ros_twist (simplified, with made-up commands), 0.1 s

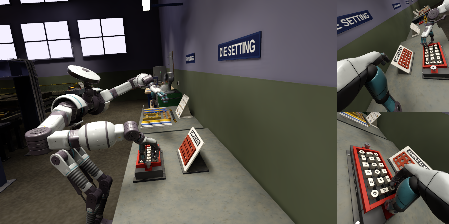R 700 -391 960, 3 5 -100, 54 84 6, 50, tips 26 21 154, 34 91 154, 9 91 154. L 655 149 1187, 15 -13 -98, -75 63 -19, 119, tips 21 37 138, 30 -152 138, 5 -152 139. Base. Camera 1045 -1514 1497, -18 96 -22, 98 17 -8

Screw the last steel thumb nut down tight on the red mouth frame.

right_twist: {linear: {x: 0.046, y: 0.004, z: -0.009}, angular: {x: 0.00, y: 0.00, z: 0.00}}
right_gripper: {position: 0.039}
right_thumb: {thumb_x: -0.002, thumb_y: 0.009, thumb_z: 0.000}
right_index: {index_x: 0.000, index_y: 0.000, index_z: 0.000}
right_middle: {middle_x: 0.000, middle_y: 0.000, middle_z: 0.000}
left_twist: {linear: {x: 0.000, y: 0.000, z: 0.000}, angular: {x: 0.00, y: 0.00, z: 0.00}}
left_gripper: {position: 0.119}
left_thumb: {thumb_x: 0.000, thumb_y: 0.000, thumb_z: 0.000}
left_index: {index_x: 0.000, index_y: 0.000, index_z: 0.000}
left_middle: {middle_x: 0.000, middle_y: 0.000, middle_z: 0.000}
cmd_vel: {linear: {x: -0.001, y: 0.003}, angular: {z: 0.01}}
